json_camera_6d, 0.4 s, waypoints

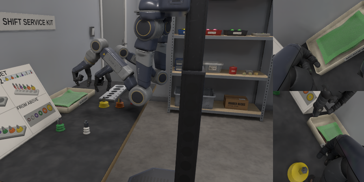R -191 -9 1247, -1 96 28, -96 7 -29, 25, tips 15 19 124, 15 74 125, 7 43 74, -9 41 66, -21 39 60. L -278 -36 1151, 1 93 37, 97 8 -23, 25, tips 15 -19 124, 15 -75 125, 6 -44 74, -9 -40 66, -21 -39 60. Base. Camera 448, 1 -96 -28
{"right": {"position": [-0.191, -0.009, 1.247], "rotation": [0.294, 0.274, -0.916, -0.956, 0.071, -0.286], "gripper": 0.025, "thumb": [0.015, 0.019, 0.124], "index": [0.015, 0.074, 0.125], "middle": [0.007, 0.043, 0.074], "ring": [-0.009, 0.041, 0.066], "little": [-0.021, 0.039, 0.060]}, "left": {"position": [-0.278, -0.036, 1.151], "rotation": [0.243, -0.358, 0.902, 0.970, 0.082, -0.229], "gripper": 0.025, "thumb": [0.015, -0.019, 0.124], "index": [0.015, -0.075, 0.125], "middle": [0.006, -0.044, 0.074], "ring": [-0.009, -0.040, 0.066], "little": [-0.021, -0.039, 0.060]}, "base": [0.000, 0.000, 0.000]}

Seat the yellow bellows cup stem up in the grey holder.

{"right": {"position": [-0.189, -0.007, 1.244], "rotation": [0.300, 0.271, -0.915, -0.954, 0.077, -0.290], "gripper": 0.026, "thumb": [0.015, 0.019, 0.124], "index": [0.015, 0.074, 0.125], "middle": [0.007, 0.043, 0.075], "ring": [-0.009, 0.041, 0.066], "little": [-0.021, 0.039, 0.060]}, "left": {"position": [-0.278, -0.036, 1.151], "rotation": [0.243, -0.358, 0.901, 0.970, 0.079, -0.230], "gripper": 0.026, "thumb": [0.016, -0.019, 0.125], "index": [0.015, -0.075, 0.125], "middle": [0.006, -0.043, 0.074], "ring": [-0.009, -0.041, 0.066], "little": [-0.021, -0.039, 0.059]}, "base": [0.000, 0.000, 0.000]}
